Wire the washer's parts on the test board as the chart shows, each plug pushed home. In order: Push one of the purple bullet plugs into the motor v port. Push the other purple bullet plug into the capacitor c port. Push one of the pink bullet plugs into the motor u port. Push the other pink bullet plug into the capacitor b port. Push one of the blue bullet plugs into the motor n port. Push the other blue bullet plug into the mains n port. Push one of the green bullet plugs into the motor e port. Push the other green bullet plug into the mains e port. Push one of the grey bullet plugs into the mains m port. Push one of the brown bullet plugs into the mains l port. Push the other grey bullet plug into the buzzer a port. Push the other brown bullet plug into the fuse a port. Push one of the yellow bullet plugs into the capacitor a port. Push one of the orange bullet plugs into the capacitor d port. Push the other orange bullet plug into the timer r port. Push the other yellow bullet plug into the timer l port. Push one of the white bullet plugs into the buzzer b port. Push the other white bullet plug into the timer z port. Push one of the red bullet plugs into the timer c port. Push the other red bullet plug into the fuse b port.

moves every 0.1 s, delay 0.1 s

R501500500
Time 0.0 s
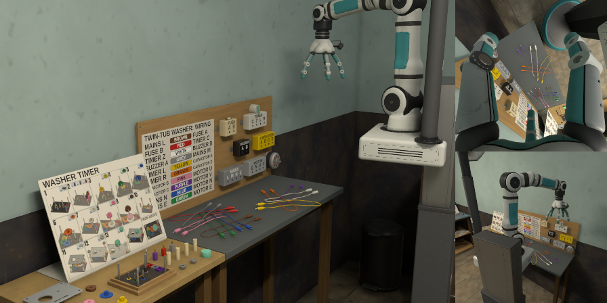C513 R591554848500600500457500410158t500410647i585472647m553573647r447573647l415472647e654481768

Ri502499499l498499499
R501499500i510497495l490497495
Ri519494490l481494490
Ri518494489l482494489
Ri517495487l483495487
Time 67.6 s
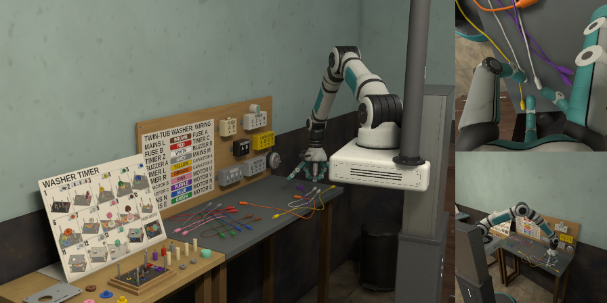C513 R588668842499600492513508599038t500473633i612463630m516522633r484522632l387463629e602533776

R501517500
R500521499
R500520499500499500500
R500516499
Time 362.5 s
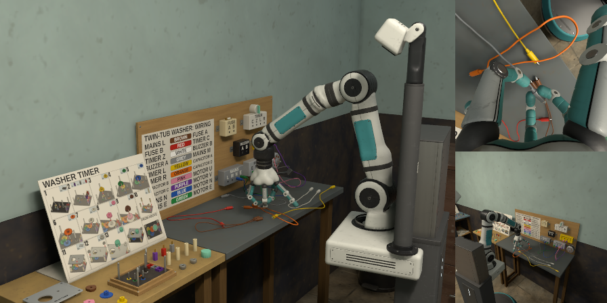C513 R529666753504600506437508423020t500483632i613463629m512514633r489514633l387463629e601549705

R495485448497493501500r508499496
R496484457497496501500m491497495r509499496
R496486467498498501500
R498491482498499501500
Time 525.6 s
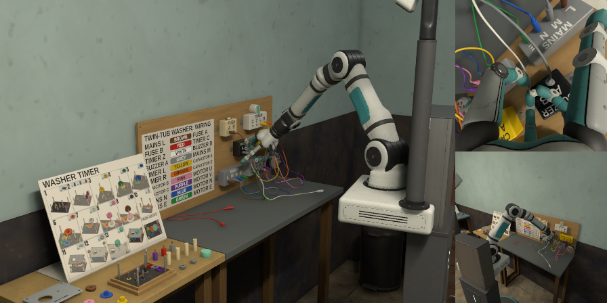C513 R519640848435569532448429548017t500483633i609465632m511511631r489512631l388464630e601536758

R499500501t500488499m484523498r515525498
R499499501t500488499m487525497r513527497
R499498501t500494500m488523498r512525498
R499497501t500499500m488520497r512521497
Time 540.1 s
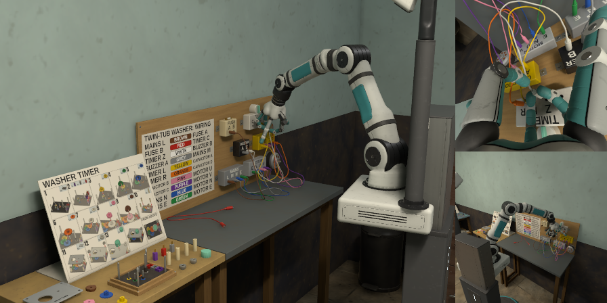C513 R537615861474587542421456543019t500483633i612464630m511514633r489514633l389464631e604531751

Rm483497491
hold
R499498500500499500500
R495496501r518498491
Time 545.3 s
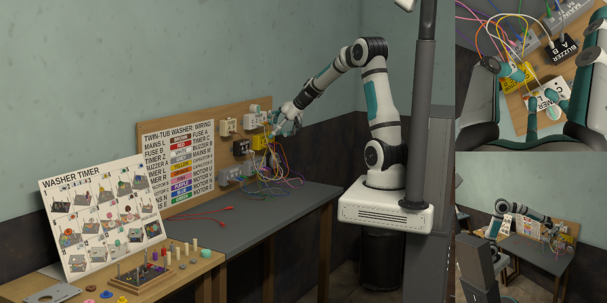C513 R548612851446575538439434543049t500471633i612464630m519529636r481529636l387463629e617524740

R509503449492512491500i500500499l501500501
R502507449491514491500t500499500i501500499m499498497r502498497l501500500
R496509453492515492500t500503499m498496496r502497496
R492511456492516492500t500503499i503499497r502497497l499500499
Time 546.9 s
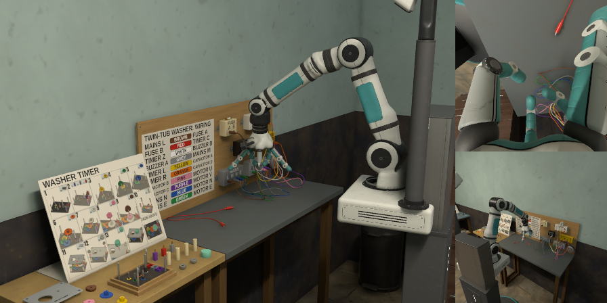C513 R523639779502599512512488599039t500473632i611464631m516522633r484522633l388464630e599525729

R462533488492520504500
R461534494492519504500
R463534501493517504500
R466534507495513504500
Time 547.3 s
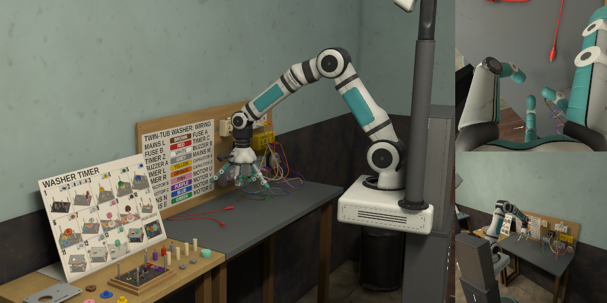C513 R506653773501600499542501591039t500473632i612464630m516522633r484522633l388464630e583535735

R473530510498509503500
R480524511499505503500
R489513508
hold
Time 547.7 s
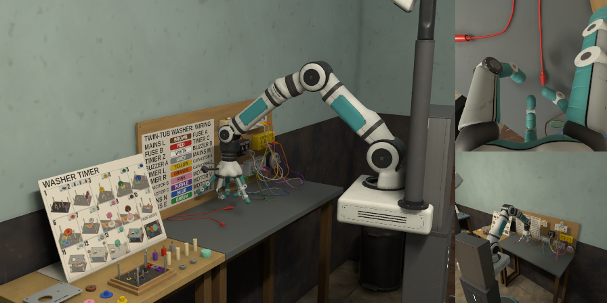C513 R494667775497600494555507584039t500473632i612464630m516522633r484522633l388464630e571546742

R501499501
hold
R501499501500500500500
hold
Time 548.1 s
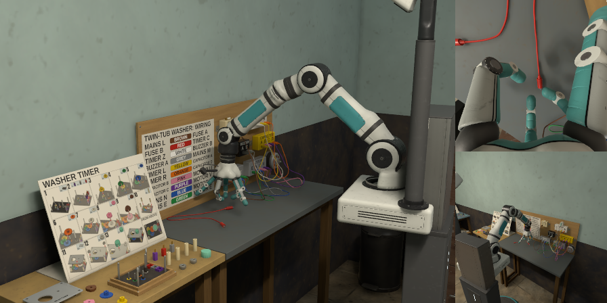C513 R493668776496600494555507584039t500473632i612464630m516522633r484522633l388464630e570547742

R500503501500501500500
R499512502500503500500
R499519502500504500500
R499521502500503500500
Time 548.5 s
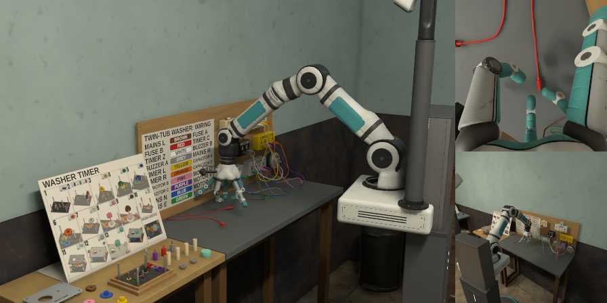C513 R492672777496600494557507582039t500473632i612464630m516522633r484522633l388464630e568550743

R500519501500502500500
R500514501
R501509500
R501505500
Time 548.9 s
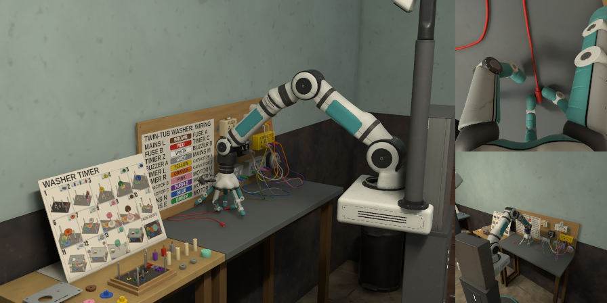C513 R492679777497600494559507580039t500473632i612464630m516522633r484522633l388464630e565553745

R501502500
hold
R501501500t500501500i501499499m499499500r501499500l499499499
Rt500505500m497496500r503496500
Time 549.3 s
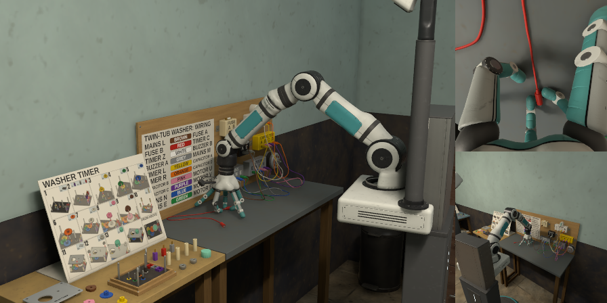C513 R492680777496600494559507580038t500473632i612464630m516522632r484522632l389464630e565554745

Rt500508500m495494500r505494500
Rt500504500m497497500r503497500l499500499
Rt500504500m501501501r503497501
Rt500504500r503497500
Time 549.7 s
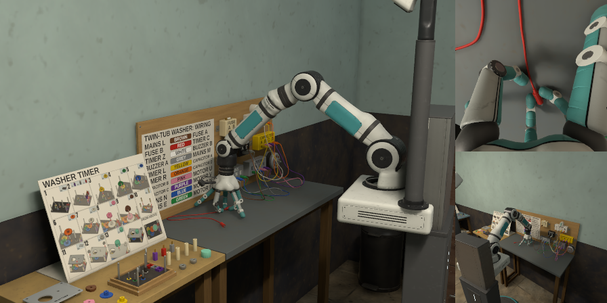C513 R492680777496600495559507580027t500479633i613463629m513518632r487517632l388464630e565554745

hold
Rt500500499m498499500r500500499
Rt500500498i498501502m497497499r501500499l501500500
Rt500502497i494502505m496496498r502498498l504501504
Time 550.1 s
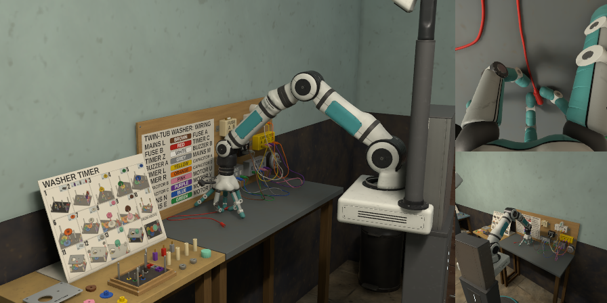C513 R491680777496600495559507580024t500482632i613463629m514518632r488515632l389464631e565554745

Ri493503506l506502505
Rt500503498i494502505m497497498r503497498l506502505
Rt500502500i494502505l505502504
Ri494502505m497498499l506502504
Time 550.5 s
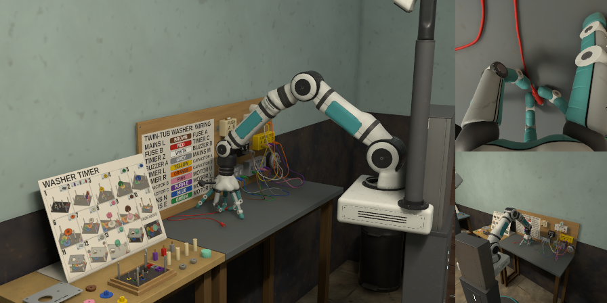C513 R492681777496600494559507580019t500485629i606465635m513515631r488513631l395466636e565554745

Rt500501500i494502505r503499499l505502504
Rt500501500m496498499r504499499l505502503
Rr504498499l506502504
Rt500502500l505502503
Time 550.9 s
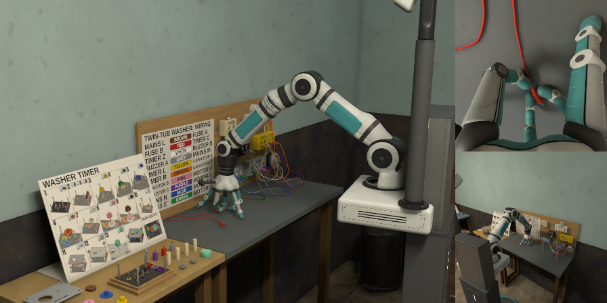C513 R491680777496600494559507580017t500486630i604466637m513514631r488513631l397467637e565554745

Rm496498498l506502504
R502499500l506502504
R502497500t500496503i510497491m497500502r502502502l494498496
R501492501t500494504i514495487l491497493
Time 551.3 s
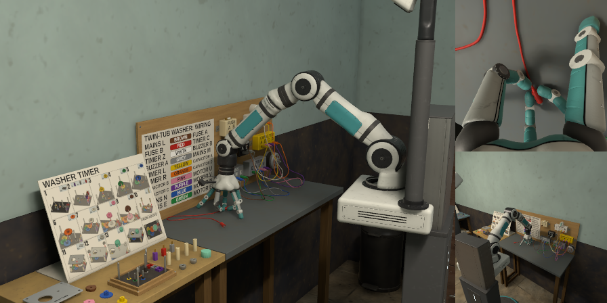C513 R492680777496600494559507580016t500487630i603467638m513513632r488512631l399467639e565553745

R501486501i510497491m496501501r503503501l489496490
R501480500t500498501i503499497m495500499r503502500l495498495
R501477500t500501499i499500501l496499496
R501479500m495499498r504501499l497499498
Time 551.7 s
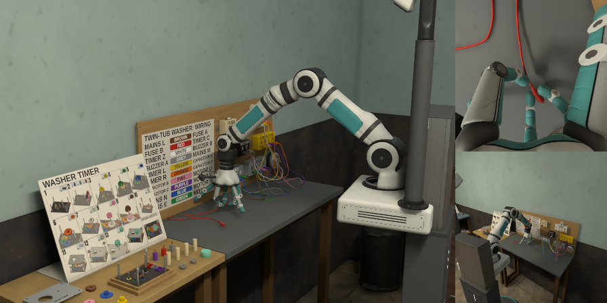C513 R492674777496600494559507580021t500482634i614463628m512515634r488515634l391464633e567551744

R501484500
R501491500m494499497r505500498l497499497
hold
Rr506499498
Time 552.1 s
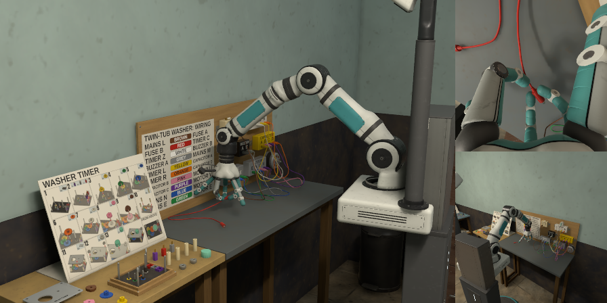C513 R492668777496600494559507580021t500483633i613463629m512514634r488515634l388463630e569548743

Rm494499496r506499497
Rm493499496
Rr507498497
R502499501m493499497
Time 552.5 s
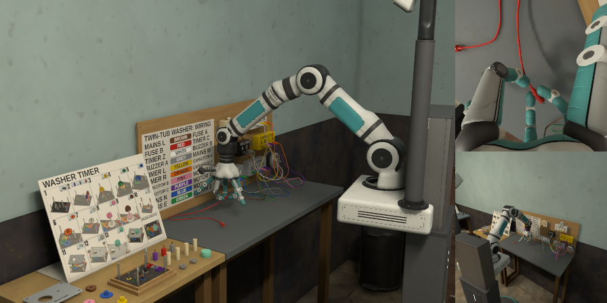C513 R491668777496600494559507580020t500483633i613463629m511514633r488515633l387463629e569548743

hold
R502498501r507498497
hold
Rm492499496r508498496
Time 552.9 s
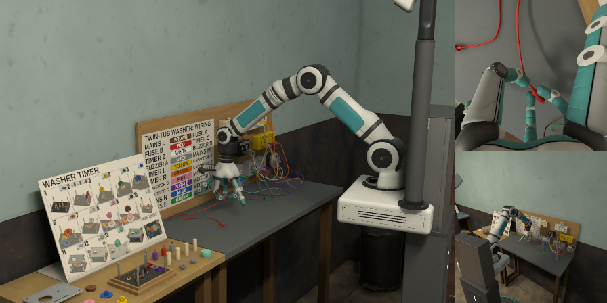C513 R492668777496600494559507580020t500483633i613463629m511514633r488514633l387463629e569548743

hold
R505494499500499500500
R515481495501495500500m491499496
R526469494503490499500r509498496
R534461496505486498500
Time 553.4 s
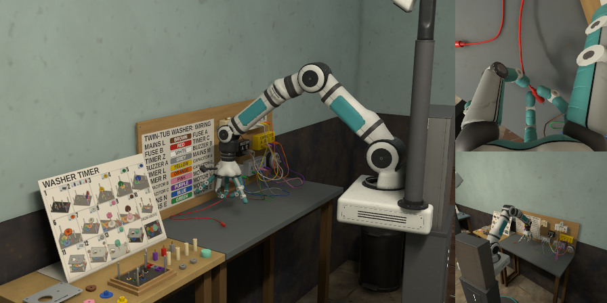C513 R494665777497600495556506582019t500483633i613463629m511514633r488514633l387463629e572545741

R539459500505483497500
R542460505506482497500
R544462509507481497500m490499496r510498495
R544463512507480497500
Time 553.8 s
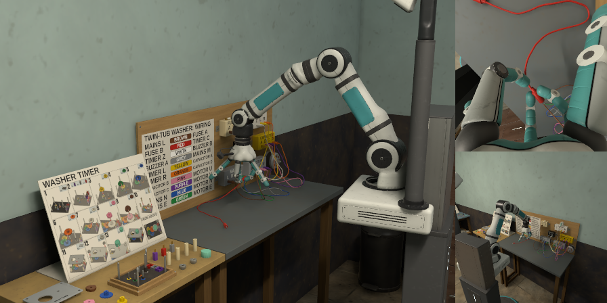C513 R510648777499600503535498594019t500483632i613463629m511514633r489514633l387463629e587531734

R544464515507480497500
R544466518508480498500
R544468521509480499500m489499496
R543469524509480499500r511498495
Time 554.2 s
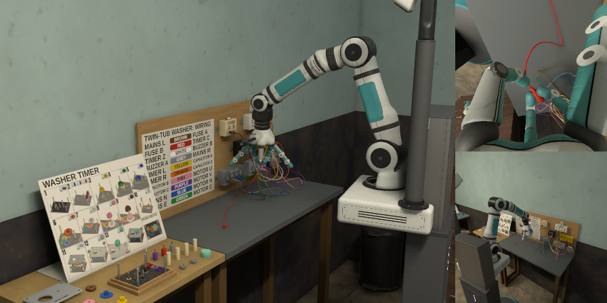C513 R531631784499599515502485599019t500483632i613463629m511514633r489514633l387463629e610521724

R541471528509480500500
R539473532509480501500
R536475537509480501500
R532477542510481502500
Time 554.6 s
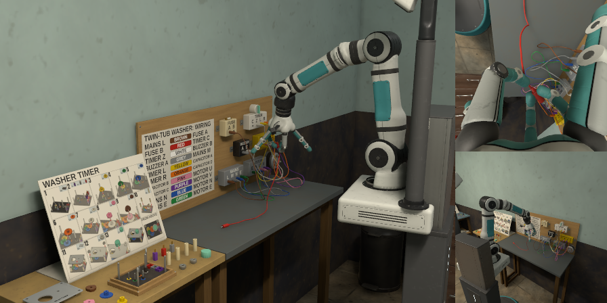C513 R546620795492596526476473593019t500483632i613463629m511514633r489514633l387463629e622519718

R525482546510482503500m488499495r512498495
R515487549509484504500
R503494550509487504500
R491499548509490505500r512498494
